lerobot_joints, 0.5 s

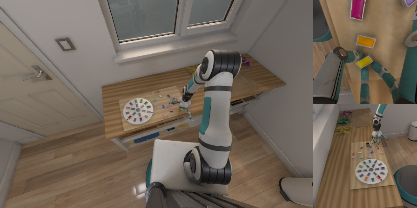R joints -1 46 112 0 22 39, 531 9 25, 0 0 -100, 79 -61 0, 29, tips 0 -23 147, 112 -36 130, 13 18 146, -13 18 147, -113 -37 129. Torso joints 693. Camera 12 193 886, 54 5 -84, 9 -100 0
{"j1.pos": -1.1, "j2.pos": 46.1, "j3.pos": 111.7, "j4.pos": -0.4, "j5.pos": 22.3, "j6.pos": 39.2, "grip.pos": 19, "thumb_x.pos": 0.0, "thumb_y.pos": -22.8, "thumb_z.pos": 147.1, "index_x.pos": 112.5, "index_y.pos": -36.5, "index_z.pos": 129.5, "middle_x.pos": 13.0, "middle_y.pos": 18.0, "middle_z.pos": 146.4, "ring_x.pos": -13.5, "ring_y.pos": 18.5, "ring_z.pos": 146.5, "little_x.pos": -112.8, "little_y.pos": -36.7, "little_z.pos": 129.1, "t1.pos": 693.4}

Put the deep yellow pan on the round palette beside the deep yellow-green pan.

{"j1.pos": -1.0, "j2.pos": 46.1, "j3.pos": 111.7, "j4.pos": -0.4, "j5.pos": 22.2, "j6.pos": 39.3, "grip.pos": 10, "thumb_x.pos": 0.0, "thumb_y.pos": -14.2, "thumb_z.pos": 146.5, "index_x.pos": 112.6, "index_y.pos": -36.4, "index_z.pos": 129.8, "middle_x.pos": 8.9, "middle_y.pos": 12.8, "middle_z.pos": 146.5, "ring_x.pos": -9.3, "ring_y.pos": 12.7, "ring_z.pos": 146.7, "little_x.pos": -113.4, "little_y.pos": -37.3, "little_z.pos": 128.5, "t1.pos": 693.4}
